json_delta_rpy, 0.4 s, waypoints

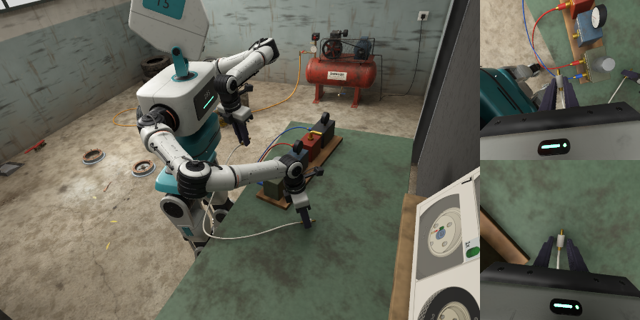R 557 -227 18, 19 8 -98, 38 -92 0, 34. L 294 -47 209, 9 18 -98, 89 -45 1, 16. Base. Camera 641 -958 853, -31 74 -60, 95 30 -11

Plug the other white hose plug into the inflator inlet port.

{"right": {"position": {"x": 0.0, "y": 0.1, "z": -5.8}, "rotation": {"roll": 0.0, "pitch": -0.2, "yaw": 0.0}, "grip": 0.00}, "left": {"position": {"x": 0.0, "y": 0.1, "z": 0.0}, "grip": 0.00}}
